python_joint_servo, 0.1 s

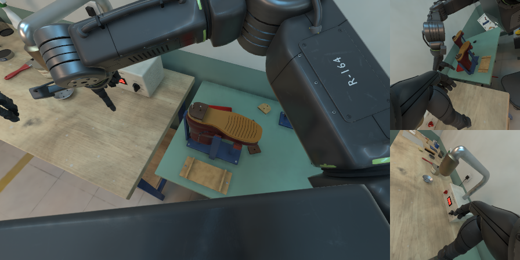R joints 107 -8 -97 94 68 -77 90, 428 196 335, 1 0 -100, 95 31 1, 74, tips 13 -4 104, 20 83 106, 5 83 105, -8 34 55, -18 33 50. L joints 54 118 -42 124 141 -70 -54, 303 362 410, 0 0 -100, -46 89 0, 66, tips 13 0 105, 18 -79 105, 3 -79 105, -10 -79 102, -23 -79 90. Torso joints 859. Base. Head -5 61. Camera 118 -3 662, 49 -5 -87, -10 -100 0
right.servo_j([1.868, -0.142, -1.688, 1.645, 1.182, -1.344, 1.569])
right.gripper.move(0.074)
right.move_thumb(0.013, -0.004, 0.104)
right.move_index(0.020, 0.083, 0.106)
right.move_middle(0.005, 0.083, 0.105)
right.move_ring(-0.008, 0.034, 0.055)
right.move_little(-0.018, 0.033, 0.050)
left.servo_j([0.949, 2.058, -0.740, 2.157, 2.457, -1.225, -0.946])
left.gripper.move(0.066)
left.move_thumb(0.013, 0.000, 0.105)
left.move_index(0.018, -0.079, 0.105)
left.move_middle(0.003, -0.079, 0.105)
left.move_ring(-0.010, -0.079, 0.102)
left.move_little(-0.023, -0.079, 0.090)
torso.move(0.859)
base.move(0.000, 0.000, 0.000)
head.move(-0.095, 1.060)

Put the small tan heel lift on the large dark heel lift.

right.servo_j([1.859, -0.094, -1.706, 1.676, 1.169, -1.349, 1.591])
right.gripper.move(0.070)
right.move_thumb(0.013, 0.002, 0.105)
right.move_index(0.020, 0.081, 0.106)
right.move_middle(0.005, 0.081, 0.105)
right.move_ring(-0.009, 0.034, 0.054)
left.gripper.move(0.067)
left.move_thumb(0.013, 0.001, 0.105)
left.move_ring(-0.011, -0.079, 0.102)
left.move_little(-0.024, -0.080, 0.090)
